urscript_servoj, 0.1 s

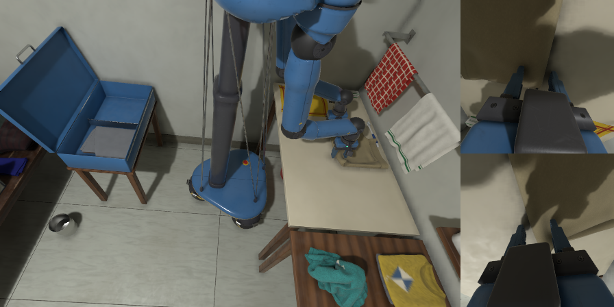R joints -15 5 83 -2 -79 -74, 491 -112 304, 17 0 -99, 99 -1 17, 52. L joints -21 7 81 -3 -80 -69, 490 71 306, 17 0 -99, -99 1 -17, 52. Torso joints 763. Base. Camera -146 -814 1215, 6 58 -81, 99 3 10
servoj([-0.2701, 0.0957, 1.4501, -0.0432, -1.3831, -1.2886]) # right
rq_move(115) # right
servoj([-0.3689, 0.1291, 1.4144, -0.0601, -1.3886, -1.2019]) # left
rq_move(114) # left
set_torso([0.763])
set_base([0.000, 0.000, 0.0000])

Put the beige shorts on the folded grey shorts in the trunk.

servoj([-0.2695, 0.1011, 1.4147, -0.0429, -1.3523, -1.2882]) # right
servoj([-0.3674, 0.1347, 1.3766, -0.0593, -1.3558, -1.2014]) # left
set_base([0.000, 0.000, -0.0001])
